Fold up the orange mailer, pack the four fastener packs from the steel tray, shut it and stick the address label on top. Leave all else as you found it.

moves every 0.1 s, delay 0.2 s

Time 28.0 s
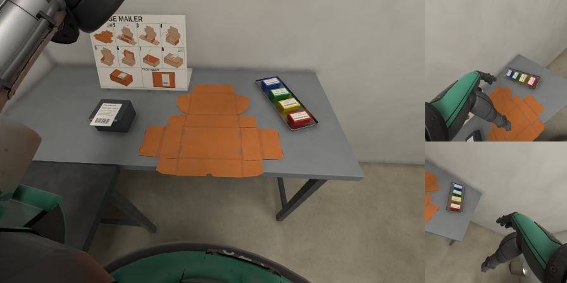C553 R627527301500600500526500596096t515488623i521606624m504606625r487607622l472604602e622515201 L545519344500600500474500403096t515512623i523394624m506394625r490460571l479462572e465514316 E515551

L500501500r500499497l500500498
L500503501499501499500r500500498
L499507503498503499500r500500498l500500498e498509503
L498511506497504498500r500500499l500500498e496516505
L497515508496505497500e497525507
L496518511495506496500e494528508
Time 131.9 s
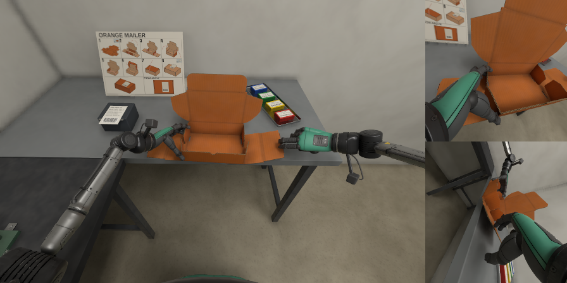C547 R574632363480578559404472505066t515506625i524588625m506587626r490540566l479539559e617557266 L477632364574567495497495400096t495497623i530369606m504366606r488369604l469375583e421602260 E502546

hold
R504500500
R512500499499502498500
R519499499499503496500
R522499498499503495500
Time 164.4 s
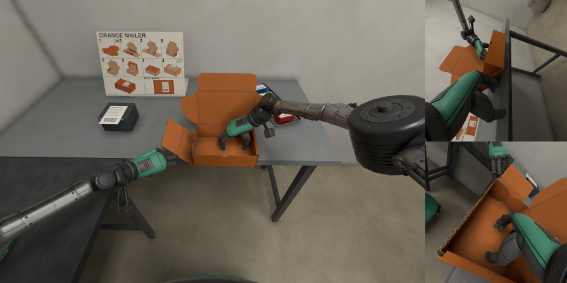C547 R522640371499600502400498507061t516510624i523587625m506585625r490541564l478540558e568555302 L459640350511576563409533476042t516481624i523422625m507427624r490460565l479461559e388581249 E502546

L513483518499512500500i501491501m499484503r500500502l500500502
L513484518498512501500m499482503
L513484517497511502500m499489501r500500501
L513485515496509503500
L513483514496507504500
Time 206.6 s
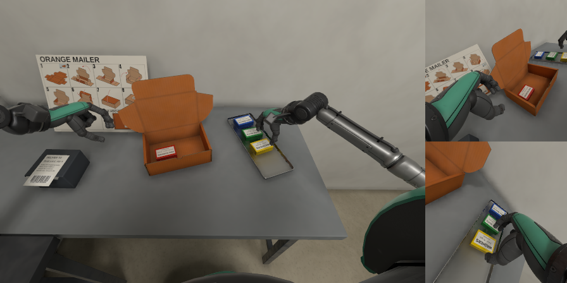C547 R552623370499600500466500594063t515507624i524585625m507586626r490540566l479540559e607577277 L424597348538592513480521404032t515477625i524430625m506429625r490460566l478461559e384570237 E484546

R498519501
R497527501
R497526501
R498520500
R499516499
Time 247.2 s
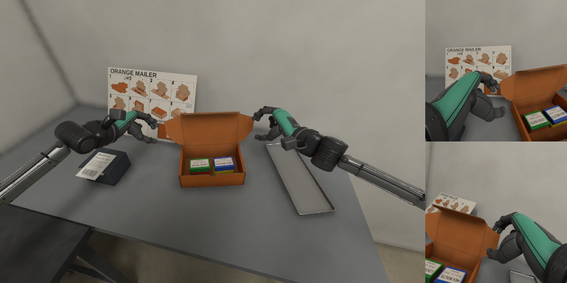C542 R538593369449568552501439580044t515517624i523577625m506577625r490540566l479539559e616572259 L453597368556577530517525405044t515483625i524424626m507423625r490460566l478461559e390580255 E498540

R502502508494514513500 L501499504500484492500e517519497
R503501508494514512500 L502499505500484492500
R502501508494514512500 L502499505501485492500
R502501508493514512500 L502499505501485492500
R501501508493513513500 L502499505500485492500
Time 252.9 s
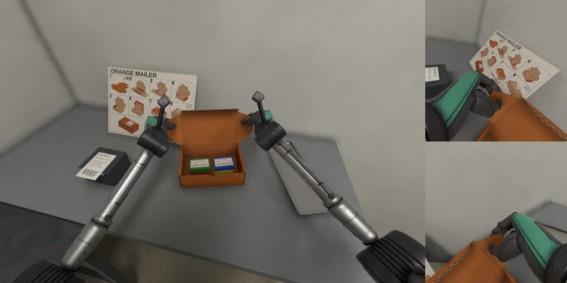C542 R536603393451553569582500558009t515526623i523549624m506550624r490540562l479539556e580596273 L463603387541554574587500451003t514465623i523448623m506447624r490460562l479460556e431602264 E498540

Rt501516496m499492497l500501498
Ri498492498r499501498l500501498 Li499505498r500499498l500499498
Rt502517496i497491497l500501498
Rt502520495i496490496m499493496r500501499
Rt503522493i495489495m499493496r500501499l500501499 Lr499499499l500499499
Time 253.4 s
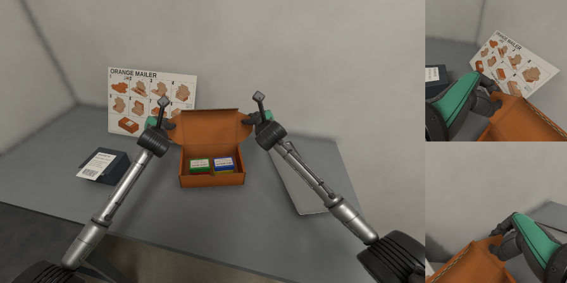C542 R536603393451553569582500558006t514527624i524549625m506547624r491540558l479540553e580596273 L463603387541554574587500451002t515466623i523449623m508448624r490460558l479459553e431602264 E498540

Rt503524492
R500502499500501500500r500501499 L500500498500499500500
R500502495500503500500t503525492i499493497r500501499e501501498 L501500494500498500500r500499499
R499501491500504499500 L503499491500496500500
R499501489499504499500 L504499490499496500500e500502497
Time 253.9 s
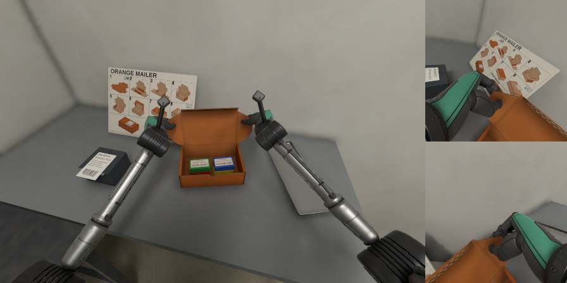C542 R536603393451553569581500558003t514527624i521545624m504544623r490542557l478542551e581596273 L463603387541554574587500451002t515465623i523449623m509448624r490458557l478458551e431602264 E498540

R498500489499504500500t502523493m501493496r499501500 L505499489499496500500i499504499m496512493r500499499e496500499
R498500489500504500500 L505499489500497501500e495499499
R496500489501504499500 L507500489500497501500t503482494i499505499m498514493e499501497
R495500488501503499500t500517495i500497499m500494497 L507502489500497500500e502502496
R493501487501503500500t500513496i500499499m499495497r500500499 L509502489500497500500
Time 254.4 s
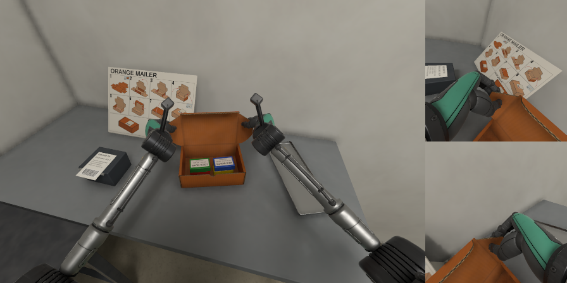C542 R535603387455554571584500554001t515529624i521544623m506546623r490543556l478542551e581597271 L464602382536554576590501457000t513464623i522450623m502448625r490457556l478458551e431603263 E498540

R492501487501503500500i500498499 L510502489501498500500
R490502487501502500500t500513496i499497499m498493496 L512503489501498500500
R490502487501502499500t500515495i499495498m499492495 L512503488502498500500t504484494i499506497
R489503486502502499500t500517494i498494497m500491495 L513504488502498500500
R489504486i498492497 L512505489502499501500e511507490
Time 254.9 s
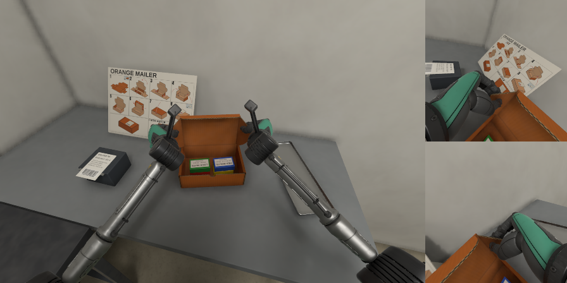C542 R533604382459553574587498549000t515532623i522545624m505546624r490543556l478542551e579600268 L468603377532554578592502461000t515462623i523450624m504449625r490457556l478458551e432605260 E498540

R488506486502501500500m498493496 L513506489502499501500t501483494m501509495
R487507486503500500500i497491496 L513507489502499501500
R485508486503500500500i496493497 L513508489503500500500
R484509486503499499500 L514509489503501500500t497483493i497509496
R484512486503498499500t498515495m500492495e499503492 L514511489504503500500
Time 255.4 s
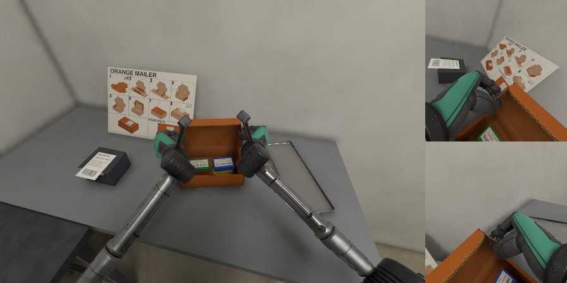C542 R529605376463551577589496546000t516532623i525547625m505545623r490543556l478542551e577603263 L472605371528552581593505464000t518463624i524448624m507451624r490457556l478458551e436607255 E498540

R485514487503496500500i497488495m499489493 L514513488504505501500
R487517488504494500500t501516494i497484493m500490494 L512515489504507501500t496485494i498513495
R489519490505492499500 L510516489505509501500t496486495i498513496
R491519491505490499500 L509517491505511501500t499483493i498514495m496513494
R490518491506487499500i491483493m497490494 L508518492505513502500
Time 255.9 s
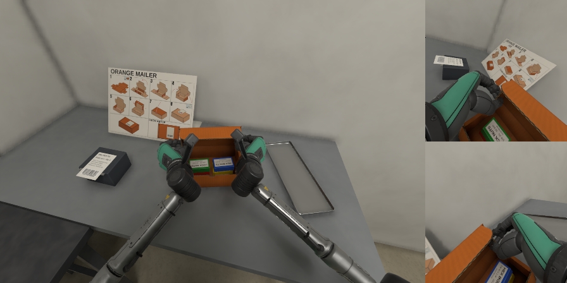C542 R527609370464546581589491544002t517534623i524555627m505549625r490543556l478542551e578605258 L474610366526547585593510466003t519462623i523443626m509446626r490457556l478458551e435609250 E498540

R491518491506485497500 L507519493505515503500
R493520492505484496500 L506519494505516504500
R496520494504484496500 L506518495504517504500e473493494
R497519495504484496500 L506517495503517504500e474492496
R497517496504485496500 L506516496502515504500e478492497
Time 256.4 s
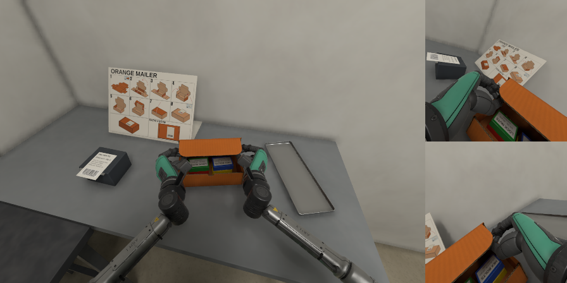C542 R527617365454538580581480555004t521533623i524555627m508550625r490543556l478542551e586604252 L474617361537539585586520454005t519462623i525438627m508445627r490457556l478458551e426609242 E498540

R498515497502487497500i497484494 L505513497501513503500
R497512498501490499500 L505509499500510502500
hold
L508503500499506500500
hold
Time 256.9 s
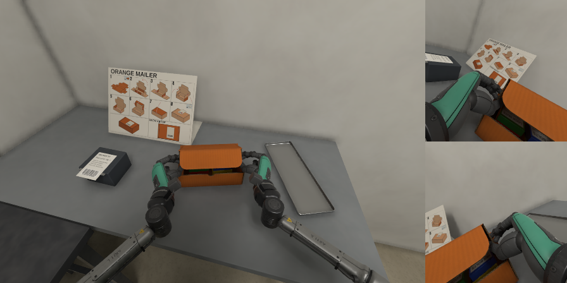C542 R529622363444536575570471566006t520531623i523555627m508550625r490543556l478542551e593601249 L472623359547536581577528443007t519464624i525438627m508445627r490457556l478458551e417606240 E498540

R494504499t496519494i498485495m497488494
hold
hold
Rt494519493m502496498
hold
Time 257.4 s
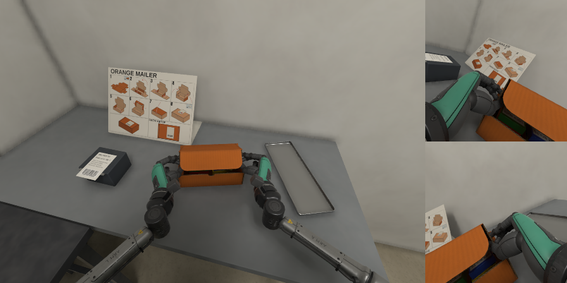C542 R529623363444535575569472566004t521531623i525556627m504546623r490543556l478542551e593601248 L472623359547537580576528442007t520464624i525439627m508446626r490457556l478458551e416606240 E498540

R494502500499496499500
Rt492519493i495485495
L508501500
R493502499
hold
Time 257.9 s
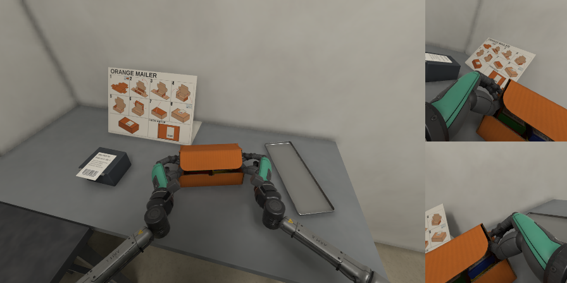C542 R529623363444536574569472566005t522531624i526555627m507547624r490543556l478542551e593601248 L472623359547537580576528442007t520464624i525439627m508446626r490457556l478458551e416606240 E498540

hold
Rt495514496i498490497m499495498
Rt498504499i499497499m500499499
Rt500499500i500501500m500501500
R493502499t500499500i499501500m500502500
Rt499499499i500503500m500503500
Rt498499499i500505501m500503500
Rt497496499i500508499m500509500r500499502l500499501
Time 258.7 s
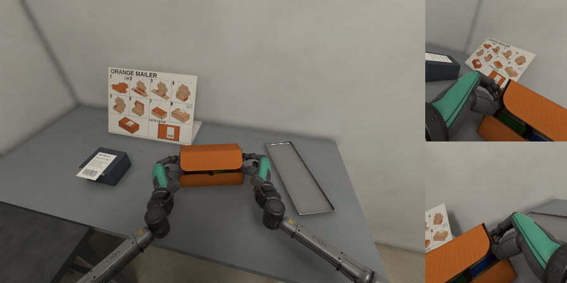C542 R529623362443536574568472567010t523527624i525557627m507549624r490543556l478542551e593601248 L472623359548537580576528442007t520465624i525439627m508446626r490457556l478458551e417606240 E498540

R497501501t494490500i500516497m500518501r500499504l501498503
Rt492483500i500520495m500522501l501498506
Rt494482501i499525494m500522501r500499506l500500504
Rt497483501i498527494m500520501l500500503
Rt500488500i498521496m500515500r500500503l500500502
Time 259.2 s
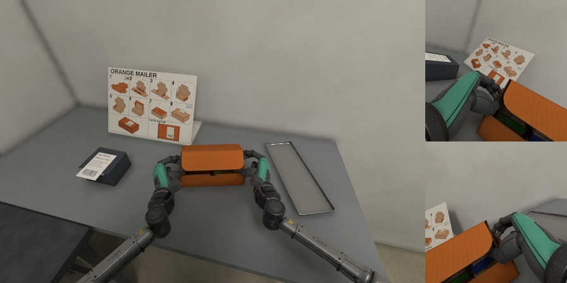C542 R528624362442537573567472568030t519520624i524568626m507562625r490542558l478540553e593600248 L473623359548537580576528441007t520465624i525439627m508447626r490457556l478458551e417606240 E498540

Rt500495500i500504502m499510500r500500502 Lt499481493i497513495
Rt501500500i501493505m499504500r500500502l500500502
Rt500503500i501490505m500501500
Rt500504500l501500501
R501499498t500504500i500497501r500499501
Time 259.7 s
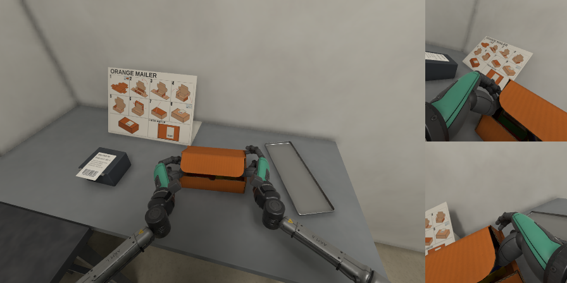C542 R527624362441537572567472569076t515500624i523595623m506589626r490541564l478540558e593600248 L474623359550537578575528440002t519463623i525443626m507449625r490457556l478458551e416606240 E498540

R501498495l501499501
R502496492
R503494489e511495496
R507491487498500498500e516491496
R514490488494500493500e523484498
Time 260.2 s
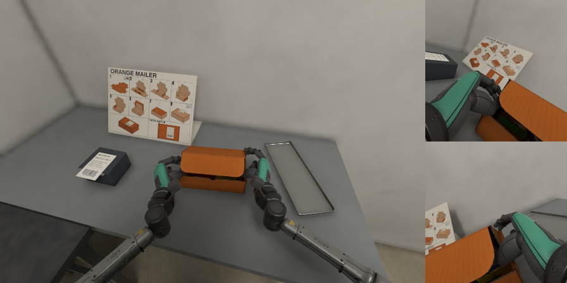C542 R528623360441537572567472569069t515505624i523589626m507589625r490540566l479539560e594600247 L474623359550537578575528439002t519463623i525443626m507449625r490457556l478458551e416606240 E498540

R520487490490500488500
R521487493489497486500
R518488496490493486500
R514489500493488487500
R509490502496484489500
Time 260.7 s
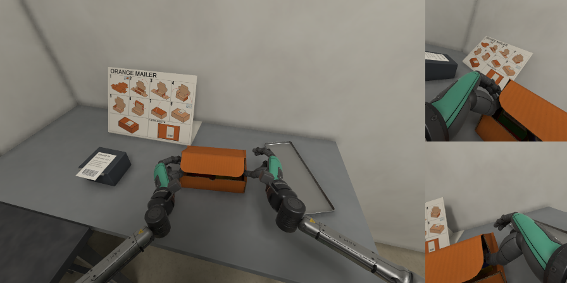C542 R534618355446550568564471572069t515505624i523589626m507589625r490540566l479539560e606591247 L474623359550537578575528439002t519463623i525443626m507449625r490457556l478458551e416606240 E498540

R506491503498482490500
R504491504499482491500
R503491504499482492500
R503491504498482492500
R503491504498482492500
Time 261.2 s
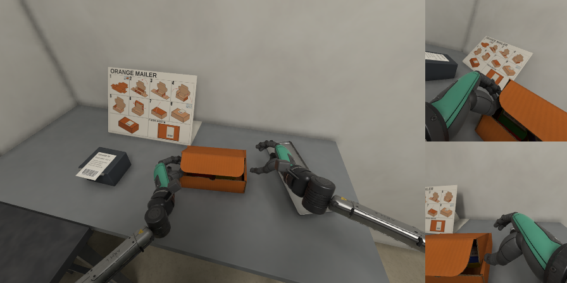C542 R539614355444566550538468587068t515505624i523588626m507589625r490540566l479539560e617575252 L474623359550537578575528439002t519463623i525443626m507449625r490457556l478458551e416606240 E498540

R503490505499482492500
R503491504499482492500 Lt500480492i497511496m498510494
R503491504499482491500
R502491504499484492500
R501491504499487493500e499471517
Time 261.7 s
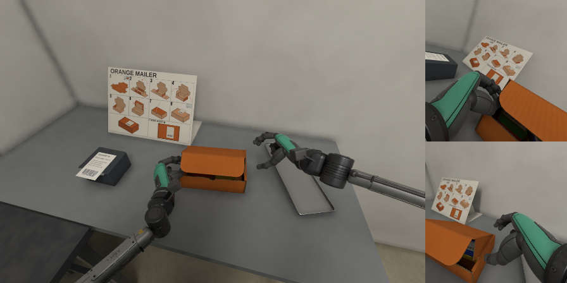C542 R540609356441576528502467594068t515505624i523588626m507589625r490540566l479539560e621561258 L474623359550537578575528439002t519463623i525443626m507449625r490457556l478458551e416606240 E498540

R501493504498488493500e498473515
R498492505498488491500
R493488506497487489500
R483487504495489486500
R475486504494494484500
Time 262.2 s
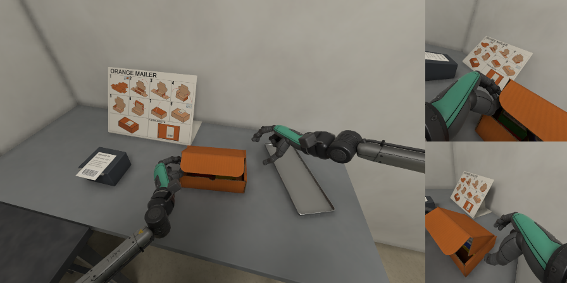C542 R540605358447584513476471592068t515505624i523588626m507589625r490540566l479539560e621546266 L474623359550537578575528439002t519463623i524443626m508449625r490457556l478458551e416606240 E498540

R468487505495503484500
R465488505495509485500
R464489505496513485500e471487535
R464490505496514485500e465486537
R463492505496514486500e458487538
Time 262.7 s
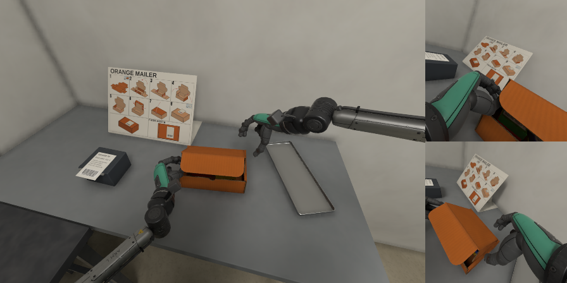C542 R529600359469595501466488593068t515505624i523588626m507589625r490540566l479539560e613541279 L474623358550537578575528439002t520463623i524443626m508449625r490457556l478458551e416606240 E498540

R462497505495513486500e452488537
R463504504493510488500
R465511503492508489500
R468518502491507491500
R471519501492506493500
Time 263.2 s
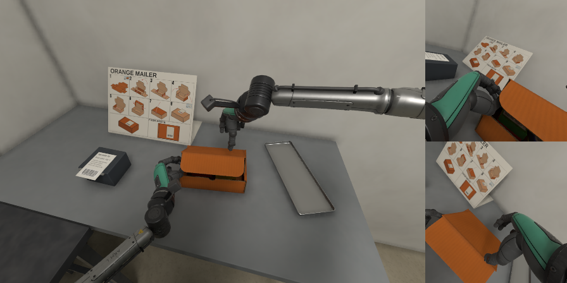C542 R511597362492600496486502599068t515505624i523588626m507589625r490540566l479539560e592535297 L474623359550537578575528439002t520463623i524443626m508449625r490457556l478458551e416606240 E498540

R482513501495504496500
R493505500
hold
hold
Lt498480492i498510497m497511494
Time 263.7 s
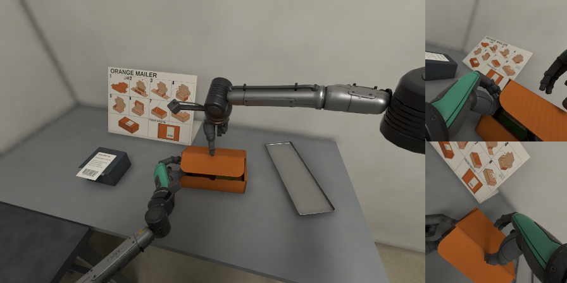C542 R500604362501599485496515599068t515505624i523588626m507589625r490540566l479539560e575537304 L474623358550537578575528439002t520463623i524443626m508449625r490457556l478458551e417606240 E498540

R501500498500502500500 Lt499490496i499505498m498506497
R503500492500508500500 Lt500501500i500501500m501499501
R505501488500511500500 L500499500i500499500m503497501
R506502487500512500500 Lt499502500i500498500m502496501
R505504491499509500500 L500498498t499502500m501496500
